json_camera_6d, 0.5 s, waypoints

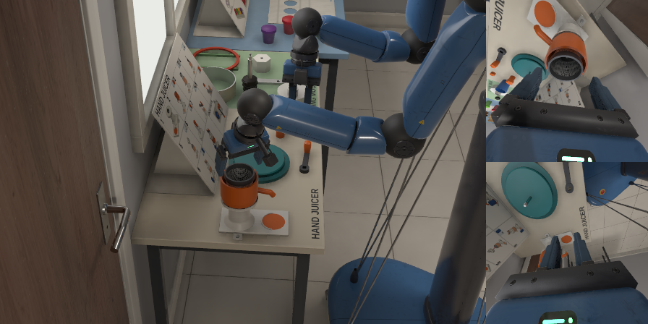R 145 -138 1735, -6 92 40, 98 12 -15, 28. L -9 3 1597, -15 54 83, -90 27 -34, 92. Base. Camera 1984, 1 -78 -63
{"right": {"position": [0.145, -0.138, 1.735], "rotation": [0.182, -0.383, 0.905, 0.982, 0.123, -0.146], "gripper": 0.028}, "left": {"position": [-0.009, 0.003, 1.597], "rotation": [0.410, 0.796, -0.446, -0.899, 0.270, -0.344], "gripper": 0.092}, "base": [0.000, 0.000, 0.000]}

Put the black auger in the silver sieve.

{"right": {"position": [0.111, -0.214, 1.821], "rotation": [0.491, -0.291, 0.821, 0.859, 0.321, -0.399], "gripper": 0.034}, "left": {"position": [-0.007, 0.067, 1.522], "rotation": [0.414, 0.793, -0.446, -0.896, 0.270, -0.352], "gripper": 0.092}, "base": [0.000, 0.000, 0.000]}
